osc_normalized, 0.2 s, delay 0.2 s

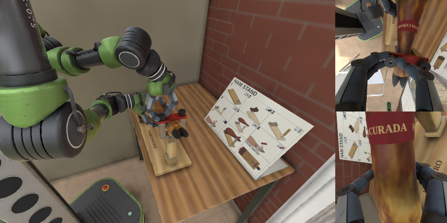R 407 -204 192, 57 -52 -64, -70 9 -70, 78, tips 0 -43 145, 12 50 147, -12 55 146. L 300 -299 306, -2 2 -100, 88 -48 -3, 17, tips 0 18 144, 12 -14 146, -12 -18 146. Base. Camera -18 -585 646, 62 50 -61, 63 -78 0

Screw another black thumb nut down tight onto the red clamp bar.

[0.000, 0.000, 0.000, 0.000, 0.000, 0.000, -0.01, 0.000, 0.000, 0.000, 0.000, 0.000, 0.000, 0.000, 0.000, 0.000, 0.004, -0.001, 0.000, 0.009, -0.004, 0.277, 0.75, 0.000, 0.070, 0.020, 0.000, -0.051, 0.013, 0.000, -0.069, 0.019, 0.000, 0.000, 0.000]
